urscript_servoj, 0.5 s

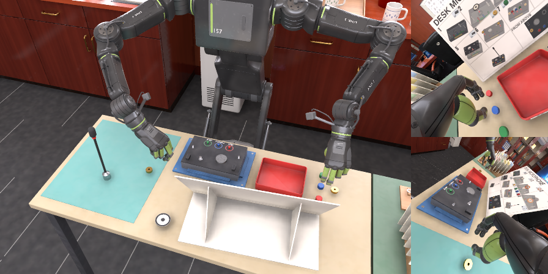R joints 79 36 -101 74 120 -48 -62, 530 -122 883, 0 0 -100, 12 99 0, 23, tips 16 29 123, 23 65 124, 6 67 124, -10 40 65, -21 39 59. L joints 62 83 -89 105 51 -34 46, 446 437 879, 0 0 -100, -100 -5 0, 23, tips 15 -29 123, 24 -66 125, 6 -67 124, -10 -40 65, -21 -39 59. Torso joints 471. Base. Camera 1281 319 1789, -68 -24 -69, -32 95 -2
servoj([1.3806, 0.6216, -1.7567, 1.2839, 2.0924, -0.8397, -1.0771]) # right
rq_move(195) # right
set_thumb([0.016, 0.029, 0.123]) # right
set_index([0.023, 0.065, 0.124]) # right
set_middle([0.006, 0.067, 0.124]) # right
set_ring([-0.010, 0.040, 0.065]) # right
set_little([-0.021, 0.039, 0.059]) # right
servoj([1.0850, 1.4544, -1.5569, 1.8245, 0.8882, -0.6018, 0.7967]) # left
rq_move(194) # left
set_thumb([0.015, -0.029, 0.123]) # left
set_index([0.024, -0.066, 0.125]) # left
set_middle([0.006, -0.067, 0.124]) # left
set_ring([-0.010, -0.040, 0.065]) # left
set_little([-0.021, -0.039, 0.059]) # left
set_torso([0.471])
set_base([0.000, 0.000, 0.0000])

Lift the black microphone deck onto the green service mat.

servoj([1.4009, 0.5180, -1.7943, 1.4242, 1.9900, -0.7742, -0.9125]) # right
rq_move(205) # right
set_thumb([0.015, 0.029, 0.124]) # right
set_index([0.023, 0.066, 0.125]) # right
set_middle([0.006, 0.066, 0.125]) # right
servoj([1.2131, 1.2509, -1.6124, 1.8043, 1.4464, -0.5875, -0.1352]) # left
rq_move(190) # left
set_thumb([0.015, -0.027, 0.125]) # left
set_middle([0.006, -0.067, 0.125]) # left
set_base([0.000, 0.000, -0.0001])
